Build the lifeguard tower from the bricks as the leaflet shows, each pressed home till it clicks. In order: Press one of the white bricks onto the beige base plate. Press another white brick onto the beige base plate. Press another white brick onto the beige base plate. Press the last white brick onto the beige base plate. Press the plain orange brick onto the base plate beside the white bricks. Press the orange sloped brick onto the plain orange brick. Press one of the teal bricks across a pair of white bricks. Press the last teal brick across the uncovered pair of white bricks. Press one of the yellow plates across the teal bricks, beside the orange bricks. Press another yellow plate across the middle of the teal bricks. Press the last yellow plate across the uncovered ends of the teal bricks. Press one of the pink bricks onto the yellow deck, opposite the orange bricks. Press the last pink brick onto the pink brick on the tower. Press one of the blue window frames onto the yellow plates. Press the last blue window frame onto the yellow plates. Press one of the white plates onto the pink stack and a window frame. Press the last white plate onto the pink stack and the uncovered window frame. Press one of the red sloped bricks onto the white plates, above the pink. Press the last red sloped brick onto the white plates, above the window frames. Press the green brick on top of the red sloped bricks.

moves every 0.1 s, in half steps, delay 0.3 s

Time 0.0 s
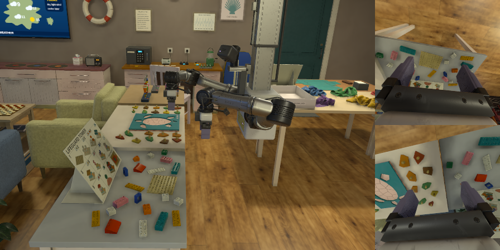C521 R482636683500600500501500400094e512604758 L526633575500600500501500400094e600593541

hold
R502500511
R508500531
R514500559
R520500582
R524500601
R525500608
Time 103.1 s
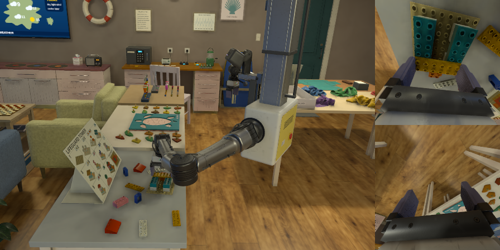C521 R584636757500600500444500417094e660621756 L476693582500600500400500510089e503641505

hold
hold
L499498502
L499484502
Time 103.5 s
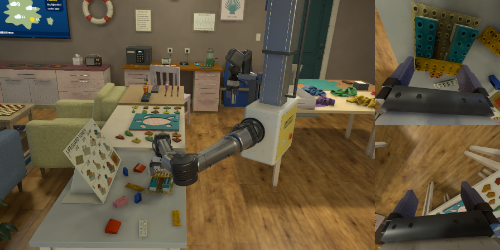C521 R584636757500600500444500417094e660621756 L476693582500600500400500510094e503641505

L496470505
L487464517
L479470528
L481490527
L490508515
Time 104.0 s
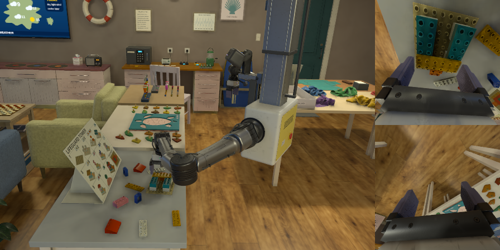C521 R584636757500600500444500417094e660621756 L476690583500600500400500510094e503641506

L497514503
hold
hold
hold
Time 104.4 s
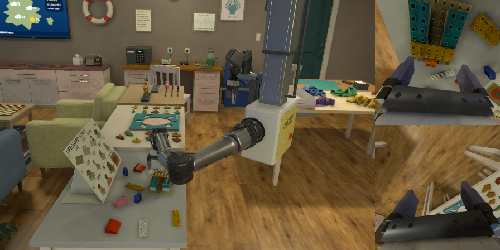C521 R584636757500600500444500417094e660621756 L472687587500600500400500510094e499643510

B501500504
B501500517
B500499534
B500499551
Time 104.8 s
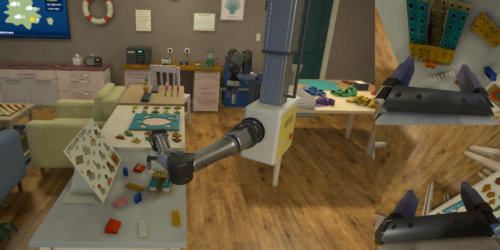C521 R584636757500600500444500417094e660621756 L472688587500600500400500510094e499643510

B500500562
B500500568
B500500568
B500500562
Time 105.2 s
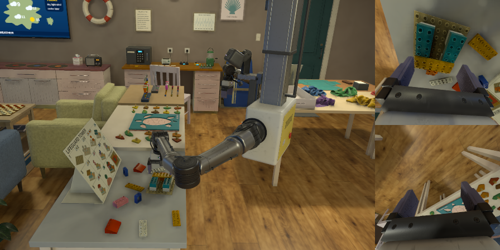C521 R572636755500600500451500413094e647621760 L475688576500600500400500501094e508643501

B500500550
B500500534
B500500516
hold
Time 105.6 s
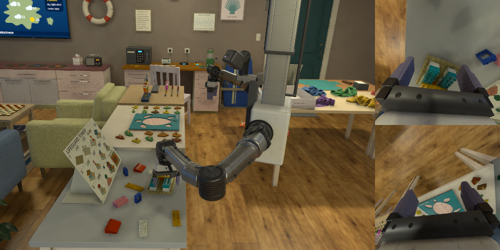C521 R546636744500600500469500405094e619621764 L484688550500600500402500482094e531643483

hold
hold
hold
hold
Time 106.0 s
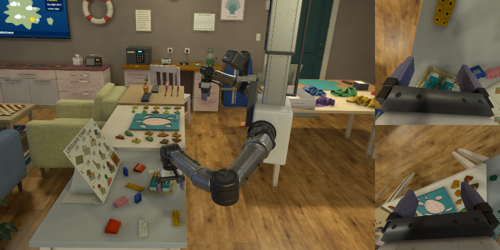C521 R537636739500600500475500403094e609621764 L488688542500600500403500476094e539643478

L486500510500506500500
L466500521500514500500
L441500538500522500500
L422500548500530500500
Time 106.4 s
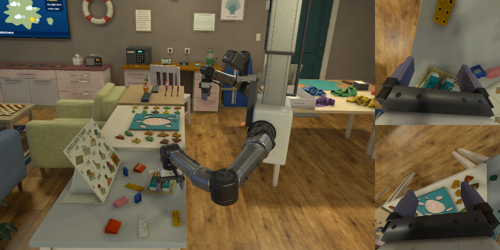C521 R538636740500600500475500403094e609621764 L488688542500600500403500476094e539643478

L410500556500534500500
L407500559499536502500
L405504560499538502500
L405508560499538502500
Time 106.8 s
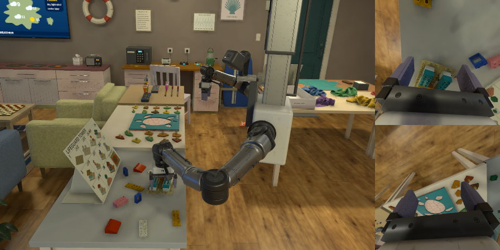C521 R538636740500600500475500403094e609621764 L477688549501600500400501491094e529647486

L408514557500536500500
L414522553500536500500e449500583
L431536540501532503500
L453544529501526503500
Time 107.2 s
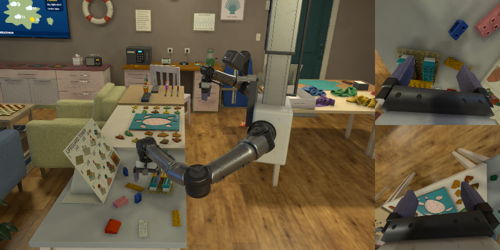C521 R538636740500600500475500403094e609621764 L458689561501600500401501517094e514651503

L475544514499518502500
L490536505499512502500
L498520499
L501508498
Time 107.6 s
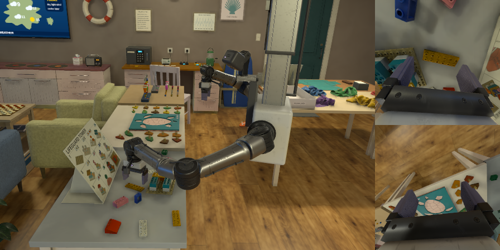C521 R537636740500600500475500403094e609621764 L443695569501600500408500539094e506653517

hold
hold
hold
L498510499
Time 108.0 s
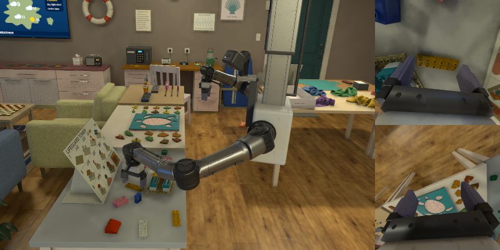C521 R538636740500600500475500403094e609621764 L442700570500600500410500544094e506655519

L497520501
L499524502
L499518502
L500510500
hold
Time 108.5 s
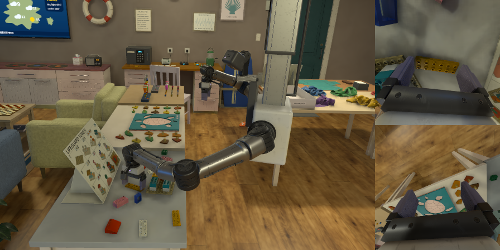C521 R538636740500600500475500403094e609621764 L441702570500600500410500544094e506655519

hold
L500500500500500500460
L500500500500500500460
L500500500500500500460
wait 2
L500500500500500500490
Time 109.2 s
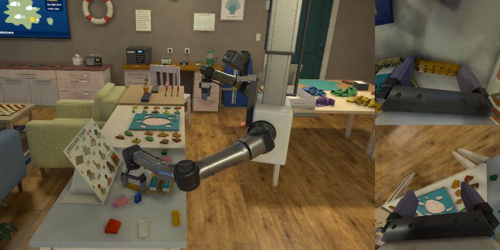C521 R538636740500600500475500403094e609621764 L442704570500600500410500544094e506656520

L500500500500500500490
L500500500500500500490
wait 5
L500482500500498500500
L504462500500494500500
L517436500500488500500
L536424501500480500500
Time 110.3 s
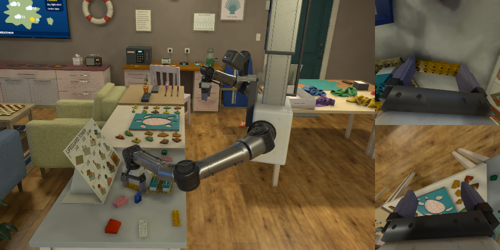C521 R538636740500600500475500403094e609621764 L441704570500600500410500544089e506656520

L565432503498476499500
L590454504499474497500
L607478506501476498500e529496447
L605494505501476498500
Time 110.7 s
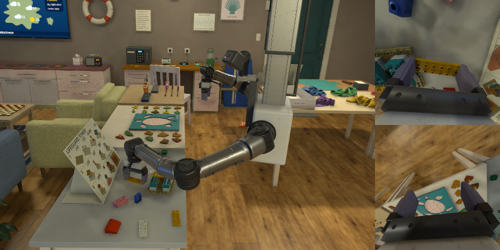C521 R537636740500600500475500403094e609621764 L445693570499600500407499536089e507653516

L590506504501480498500
L571514505501484498500
L544520504501488498500
L521520501
